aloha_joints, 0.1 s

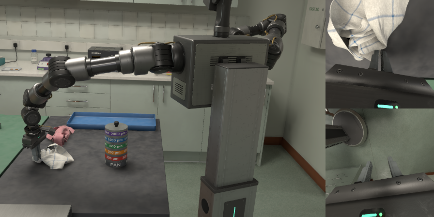R joints 118 46 -117 134 -72 9 100, 400 -300 291, 0 0 -100, 96 -26 0, 44. L joints 64 76 -110 59 -43 20 -45, 352 725 33, 8 -7 -99, -79 60 -11, 9. Torso joints 897. Base. Camera -1166 774 743, 87 -38 -30, -39 -92 5
[1.121, 1.320, -1.917, 1.032, -0.743, 0.352, -0.785, 0.08, 2.057, 0.810, -2.045, 2.344, -1.264, 0.158, 1.746, 0.40, 0.897, 0.000, 0.000, 0.000]

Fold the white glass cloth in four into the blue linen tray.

[1.123, 1.314, -1.915, 1.028, -0.747, 0.350, -0.782, 0.05, 2.056, 0.809, -2.046, 2.343, -1.264, 0.158, 1.746, 0.40, 0.897, 0.000, 0.000, 0.000]
